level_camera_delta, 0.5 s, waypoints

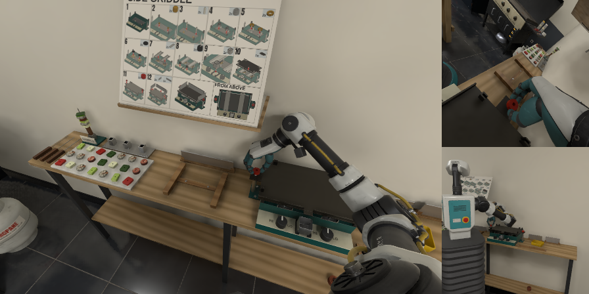R 134 531 489, -3 100 0, -100 -3 4, 20, tips 15 30 124, 23 64 125, 6 64 125, -10 43 56, -22 42 51. Base. Head -28 40. Camera 662, 0 65 76, 100 0 0

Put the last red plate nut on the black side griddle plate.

R500505499500500500485t501517495i499492498m500494497r500500500l501499501 B500500500
